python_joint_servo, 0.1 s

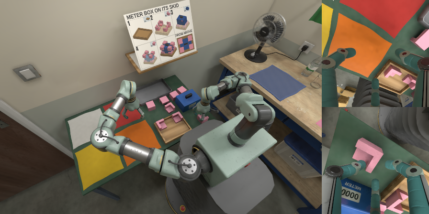R joints 78 41 -85 138 121 -117 45, 333 -156 70, 0 0 -100, 0 100 0, 46, tips 0 -31 147, 27 15 147, -27 15 147. L joints 97 47 -88 98 -124 118 -19, 508 265 179, 0 0 -100, 86 -51 0, 89, tips 0 53 146, 46 -26 147, -45 -26 147. Torso joints 325. Base. Camera -45 387 993, 51 -29 -81, -50 -87 0
right.servo_j([1.353, 0.717, -1.478, 2.408, 2.107, -2.042, 0.788])
right.gripper.move(0.046)
right.move_thumb(0.000, -0.031, 0.147)
right.move_index(0.027, 0.015, 0.147)
right.move_middle(-0.027, 0.015, 0.147)
left.servo_j([1.700, 0.820, -1.542, 1.712, -2.161, 2.065, -0.330])
left.gripper.move(0.089)
left.move_thumb(0.000, 0.053, 0.146)
left.move_index(0.046, -0.026, 0.147)
left.move_middle(-0.045, -0.026, 0.147)
torso.move(0.325)
base.move(0.000, 0.000, 0.000)

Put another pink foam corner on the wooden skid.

right.servo_j([1.279, 0.724, -1.480, 2.392, 2.023, -2.034, 0.748])
right.move_index(0.026, 0.015, 0.147)
right.move_middle(-0.026, 0.015, 0.146)
left.gripper.move(0.090)
left.move_thumb(0.000, 0.052, 0.146)
